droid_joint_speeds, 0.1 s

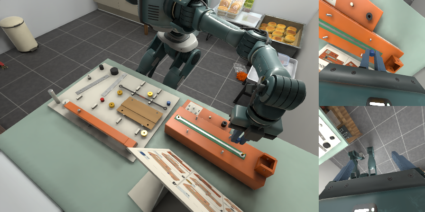R joints 147 48 -115 109 -50 97 -125, 357 -214 268, 0 0 -100, 0 -100 0, 110. L joints 95 89 -78 58 -98 105 1, 311 705 113, 0 -2 -100, -53 85 -1, 15. Torso joints 249. Base. Camera 649 726 561, -41 -46 -79, -77 64 2

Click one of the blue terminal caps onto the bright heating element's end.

[0.00, 0.01, 0.00, 0.01, 0.00, 0.00, 0.00, 0.00, -0.07, -0.13, -0.01, -0.43, -0.04, -0.14, 0.00, 1.00, 0.000, 0.000, 0.000, 0.00]
